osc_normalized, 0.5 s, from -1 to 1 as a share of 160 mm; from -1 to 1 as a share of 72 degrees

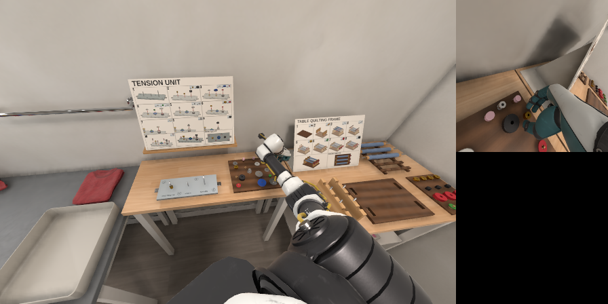R 394 -673 837, 0 0 -100, -4 -100 0, 23, tips 15 28 125, 24 66 125, 6 66 125, -10 40 66, -21 39 59. Base. Head -37 41. Camera 69 -57 1483, 59 -45 -67, -60 -80 1

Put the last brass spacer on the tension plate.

[0.001, -0.001, -0.056, 0.000, 0.000, 0.000, 0.82, 0.000, 0.052, 0.001, 0.000, -0.049, 0.001, 0.000, -0.046, 0.000, 0.000, 0.000, 0.000, 0.000, 0.000, 0.000, 0.000, 0.000, 0.000, 0.000, 0.000]
